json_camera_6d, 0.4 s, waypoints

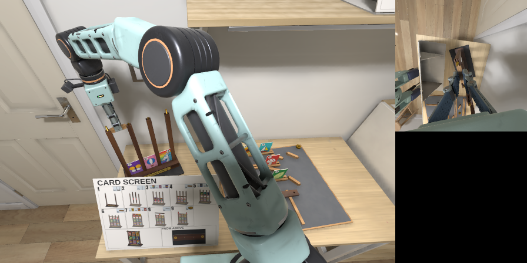R -287 -26 678, 4 68 73, -43 -65 63, 12. Base. Camera 830, 0 -69 -72
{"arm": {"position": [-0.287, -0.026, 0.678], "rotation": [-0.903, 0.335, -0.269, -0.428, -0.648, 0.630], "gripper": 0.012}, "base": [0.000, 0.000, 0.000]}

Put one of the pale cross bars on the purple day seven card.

{"arm": {"position": [-0.286, 0.009, 0.714], "rotation": [-0.903, 0.333, -0.270, -0.428, -0.649, 0.630], "gripper": 0.000}, "base": [0.000, 0.000, 0.000]}
